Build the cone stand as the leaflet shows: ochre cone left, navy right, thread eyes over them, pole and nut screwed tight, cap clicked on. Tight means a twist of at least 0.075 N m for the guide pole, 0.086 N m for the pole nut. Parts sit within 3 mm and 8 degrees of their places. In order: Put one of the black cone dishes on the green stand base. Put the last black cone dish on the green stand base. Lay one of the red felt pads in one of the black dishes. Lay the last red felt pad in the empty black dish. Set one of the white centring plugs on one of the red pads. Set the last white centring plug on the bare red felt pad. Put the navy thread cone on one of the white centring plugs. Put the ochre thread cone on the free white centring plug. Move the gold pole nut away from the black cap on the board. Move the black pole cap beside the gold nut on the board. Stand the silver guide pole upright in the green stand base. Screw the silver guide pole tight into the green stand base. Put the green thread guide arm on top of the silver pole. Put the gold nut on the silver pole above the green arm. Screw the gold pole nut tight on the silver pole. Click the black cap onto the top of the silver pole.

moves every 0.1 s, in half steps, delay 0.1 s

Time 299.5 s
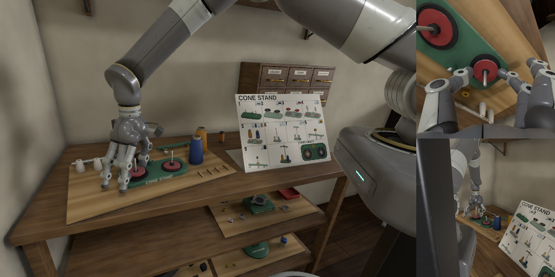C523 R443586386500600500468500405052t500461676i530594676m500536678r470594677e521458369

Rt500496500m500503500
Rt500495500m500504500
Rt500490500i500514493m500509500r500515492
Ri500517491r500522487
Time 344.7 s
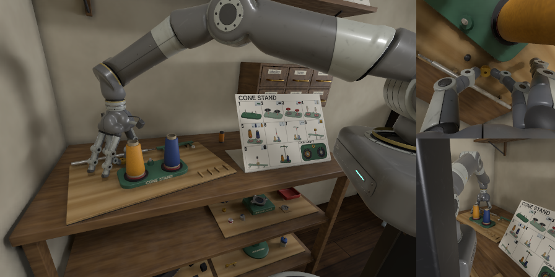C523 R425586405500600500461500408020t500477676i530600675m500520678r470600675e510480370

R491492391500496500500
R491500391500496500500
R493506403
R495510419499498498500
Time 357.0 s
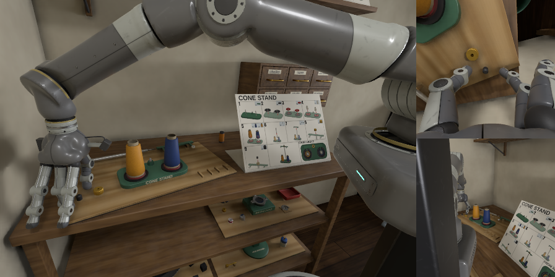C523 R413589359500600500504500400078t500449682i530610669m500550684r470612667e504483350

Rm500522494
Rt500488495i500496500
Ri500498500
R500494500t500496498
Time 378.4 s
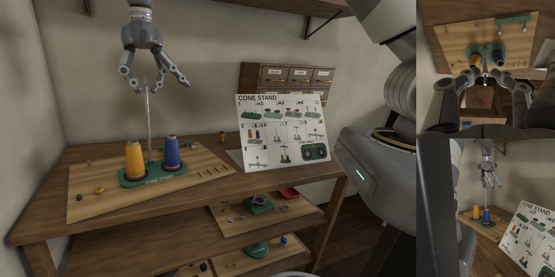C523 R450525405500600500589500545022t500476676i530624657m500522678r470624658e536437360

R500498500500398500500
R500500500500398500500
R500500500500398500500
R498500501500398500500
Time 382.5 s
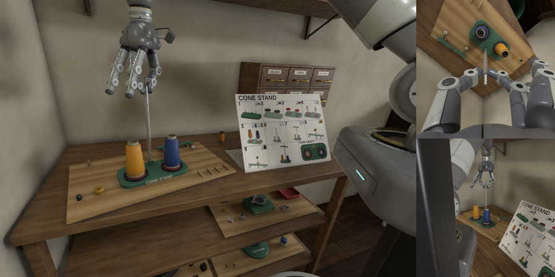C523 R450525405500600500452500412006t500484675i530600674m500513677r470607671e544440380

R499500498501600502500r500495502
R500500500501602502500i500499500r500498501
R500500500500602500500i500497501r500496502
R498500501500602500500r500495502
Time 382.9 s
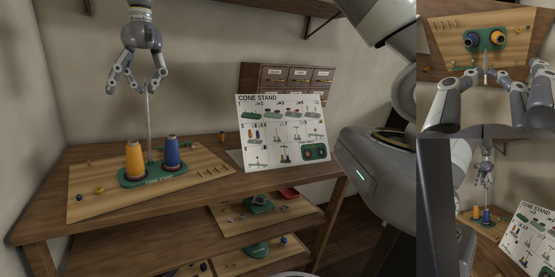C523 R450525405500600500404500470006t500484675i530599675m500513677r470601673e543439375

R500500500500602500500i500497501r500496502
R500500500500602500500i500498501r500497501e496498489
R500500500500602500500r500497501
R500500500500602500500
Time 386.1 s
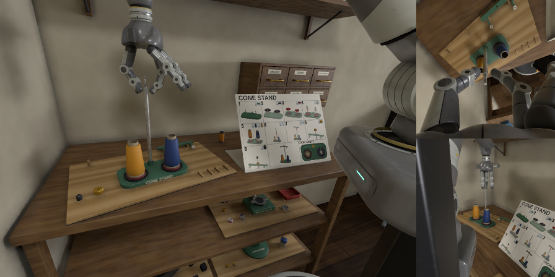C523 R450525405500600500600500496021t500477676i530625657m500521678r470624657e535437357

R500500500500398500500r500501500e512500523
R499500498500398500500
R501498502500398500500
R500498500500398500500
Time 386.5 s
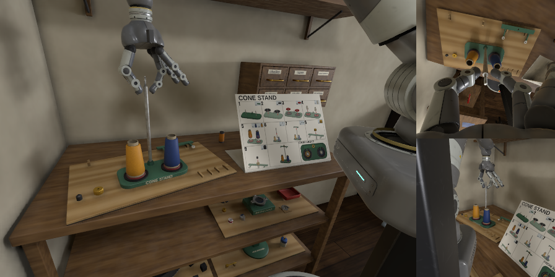C523 R450525405500600500573500568021t500477676i530625657m500521678r470626656e537437362

R498500501500398500500
R498500501500398500500
R500500500500400500500
R500500500500398500500
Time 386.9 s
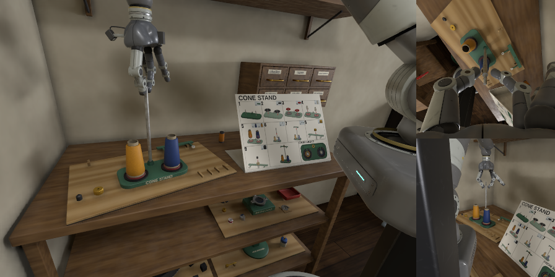C523 R450524405500600501503499600021t500477676i530625657m500521678r470625657e538437366

R500500500498398501500e509504525
R500500500499398498500
R500500500500400500500
R499500498500398500500
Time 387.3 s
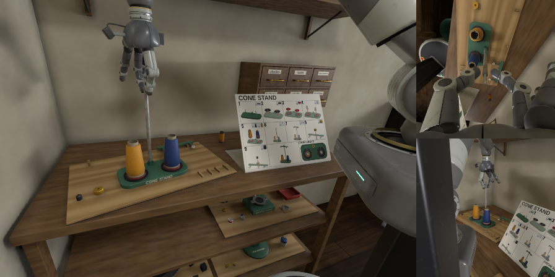C523 R450525405500600500431500572021t500477676i530625657m500521678r470625657e540438370

R500500500500398500500
R500500500500398500500
R500500500500398500500e508506523
R502500499500398500500
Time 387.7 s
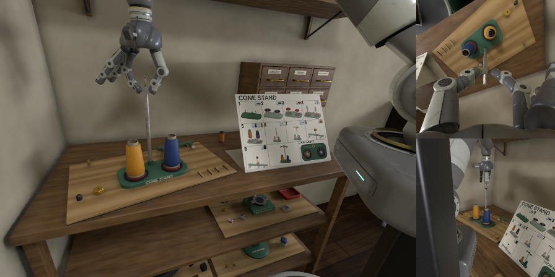C523 R449525405500600500400500502021t500477676i530625657m500521678r470625657e542438374

R500500500500398500500
R499500498500400500500
R499500498500400500500
R502500499499400498500
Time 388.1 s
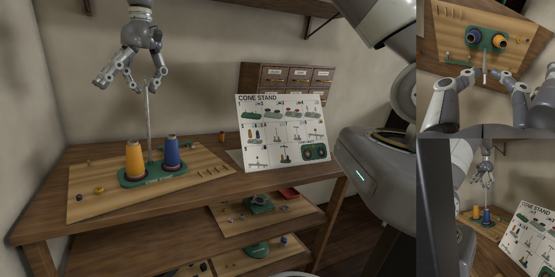C523 R449525405499600500428499431021t500477676i530625657m500521678r470625657e544440378

R503500501502402499500t500502500m500499500
R501500502500402500500t500505500m500496500
R502500499500402500500e505510521
R500500500500426500500t500505500m500496500
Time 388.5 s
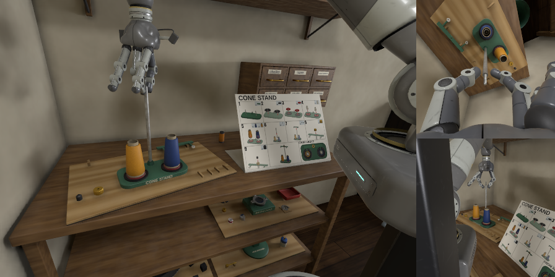C523 R450524405500600500496500400019t500478676i530625657m500520678r470625657e545441381

R500500500500466500500t500505500m500496500
Rt500505500m500496500
Rt500500499m500496500
Rt500499499m500495500
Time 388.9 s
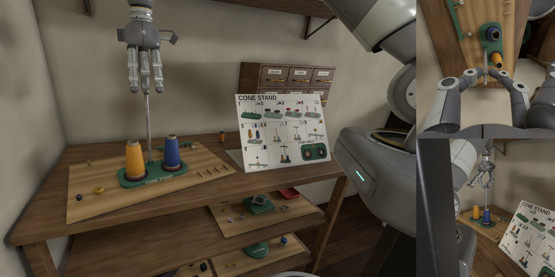C523 R450525405500600500531500405010t500482676i530625657m500516678r470625657e546442383

Rt500506498i500498502m500494498r500499501
Rt500512496i500494505m500487494r500495504
Rt500517494i500493506m500482491r500491508
Rt500515494i500492506
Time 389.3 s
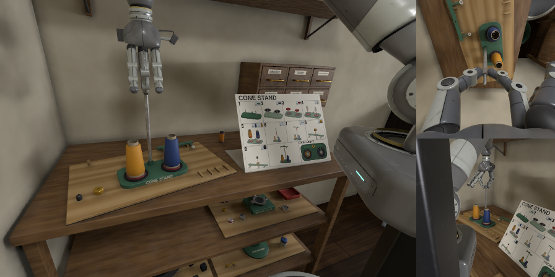C523 R450525405500600500530500405007t500482676i530623658m500513678r470624658e545442383

Ri500492506r500492506
Ri500492506r500492506
Ri500492505r500492506
Ri500492505r500492505
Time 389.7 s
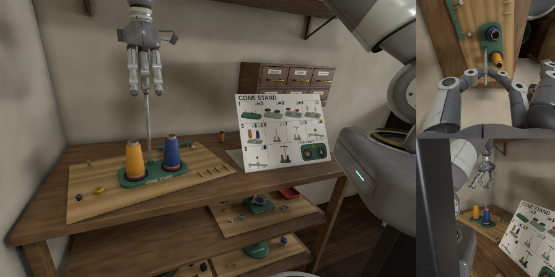C523 R450525405500600500530500405006t500484676i530613666m500513678r470613666e545442383

R499498498500522500500i500492505r500495504
R499498498500562500500i500492505m500482491r500498501
R499500498500590500500i500492505r500497502
R499500498500598500500i500491504r500497501
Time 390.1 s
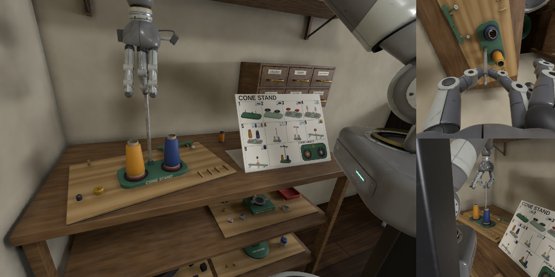C523 R450525405500600500508500400006t500484676i530604672m500513678r470607671e545441382

R499498498500598500500
R499498498500596500500i500495502r500498501
R500498500500596500500r500495502
R500498500500600500500e494496489
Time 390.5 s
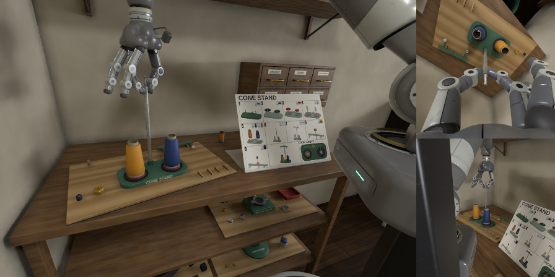C523 R450525405500600500438500422006t500484676i530595676m500513677r470603672e544440378

R498498501500602500500
R500498500500602500500r500495502
R500498500500602500500
R500500500500602500500
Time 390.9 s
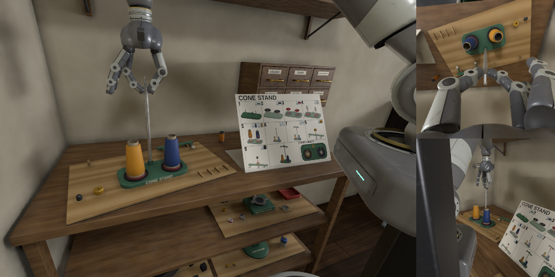C523 R450525405500600500401500488006t500484676i530594676m500513677r470598675e542439375

R500500500500602500500
R500498500502602499500
R500498500502602499500
R500498500500602500500e496498489
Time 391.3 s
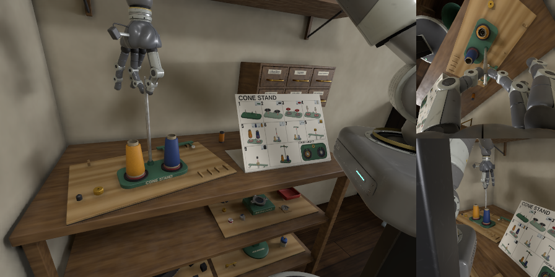C523 R450525405500600500421500562006t500484676i530594676m500513677r470595676e540438371

R501498502501602502500
R501500502501602502500
R502498499500602500500
R502498499500602500500
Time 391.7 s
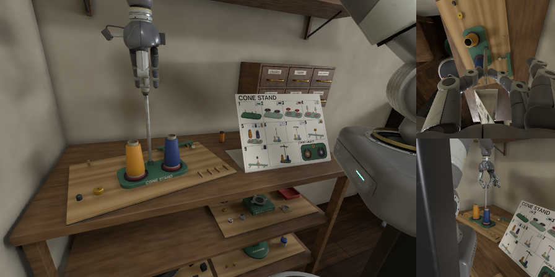C523 R450525405500600500488500599006t500484676i530594676m500513677r470595676e539437367

R500500500500602500500
R502498499500602500500
R502498499500602500500
R502500499500604500500
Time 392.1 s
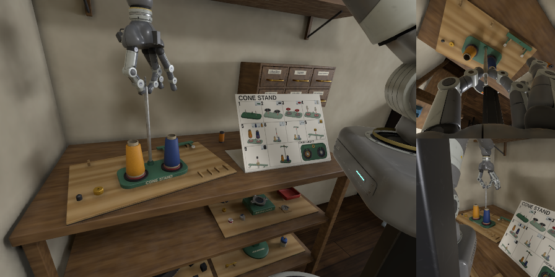C523 R450525405500600500562500578006t500484676i530594676m500514677r470595676e537437363

R502498499500604500500e493500486
R502498499500602500500t500510496m500485494
R502500499500600500500t500503499m500495498
R501500497502596499500t500499500m500501500
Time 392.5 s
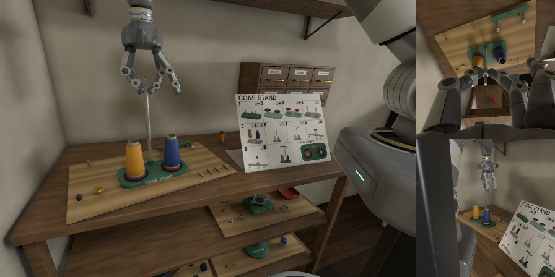C523 R450525405500600499599500510006t500484676i530594676m500514677r470595676e535437359

R501500497502562499500t500498500m500502500
R500500500500522500500t500497500m500503500
Rt500496500m500504500
Rt500494499i500514493m500505500r500514493
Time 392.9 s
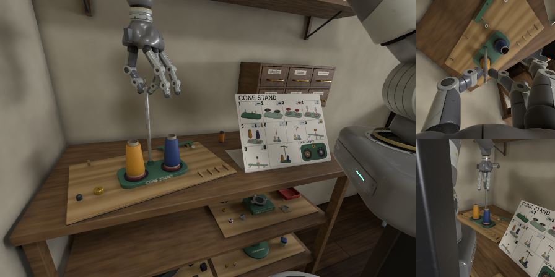C523 R450525405500600500593500464011t500481676i530594676m500516678r470595676e534437356

Rt500496500i500520489r500520489
Ri500522486m500503500r500522486
Ri500516489r500516489
Ri500512491r500511491
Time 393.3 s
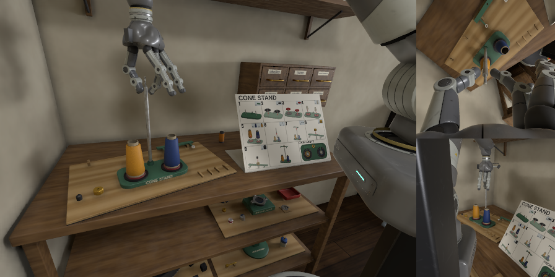C523 R450525405500600500593500464020t500477676i530612667m500520678r470612667e534438356

Ri500508494r500507494
hold
R500500500500496500500r500503498
R500498500500462500500
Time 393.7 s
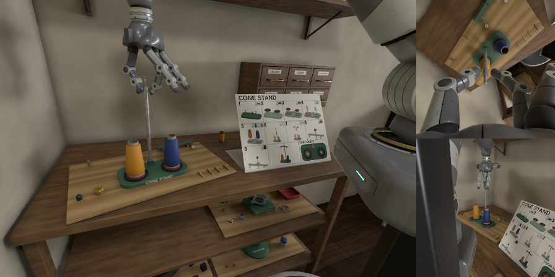C523 R450525405500600500593500464021t500476676i530624658m500521678r470623658e534438356

R500498500500420500500
R501498502500402500500
R501498502500398500500i500500499
R500500500500398500500e511500526
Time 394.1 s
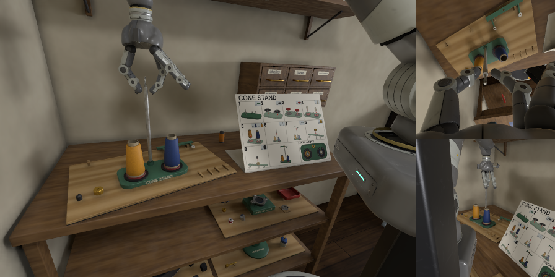C523 R450525405500600500599500513021t500476676i530624657m500521678r470625657e535437358

R500500500500398500500i500501499
R501498502500398500500i500505496
R500498500500398500500i500505496
R500500500500398500500i500503497
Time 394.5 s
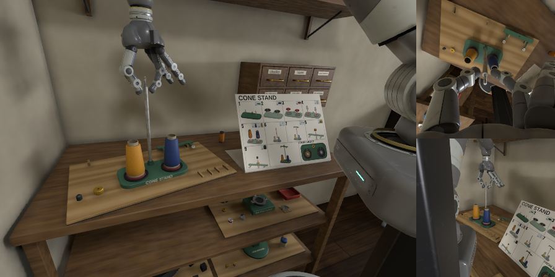C523 R450525405500600500560500580021t500476676i530622659m500521678r470625657e538437363

R500500500500398500500
R498500501499398498500
R498500501499398498500i500503498
R499502498498398501500
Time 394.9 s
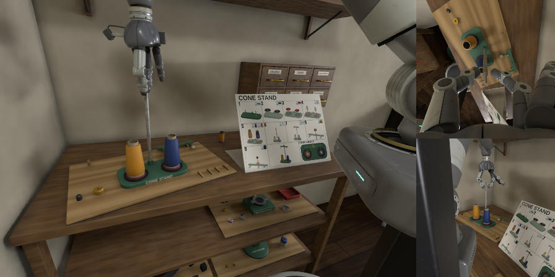C523 R450524405500600501485499599021t500476676i530622659m500521678r470625657e539437367

R502500499498398501500i500502498e510502524
R500498500500398500500
R498500501500400500500
R499500498500400500500
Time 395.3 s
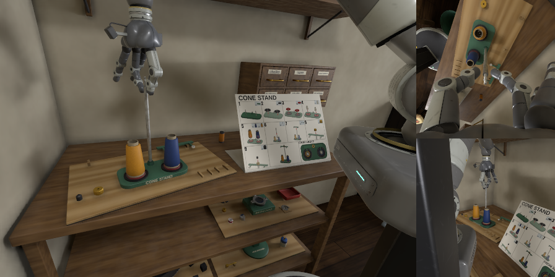C523 R450524405500600500419500559021t500476676i530625657m500521678r470625657e541438371

R502498499500398500500
R500500500500398500500
R500502500500398500500
R500500500500398500500e508506523
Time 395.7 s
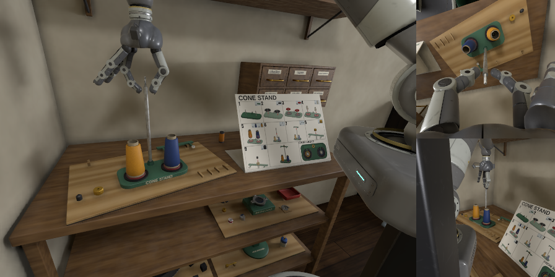C523 R450524405500600500401500485021t500476676i530625657m500521678r470625657e542439375

R502500499500398500500
R502500499500398500500
R500500500500400500500
R499500498500402500500t500501500
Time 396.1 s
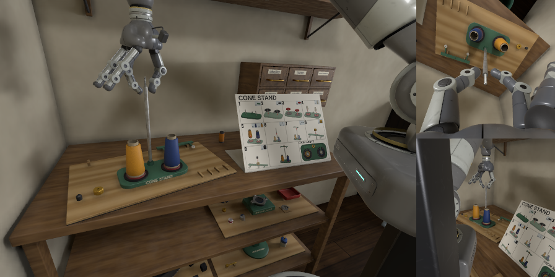C523 R450525405500600500442500419021t500476676i530625657m500521678r470625657e544440379

R500500500502404499500t500505500m500496500
R502500499500404500500
R502500499500422500500t500505500
R501500502500460500500t500505500m500496500
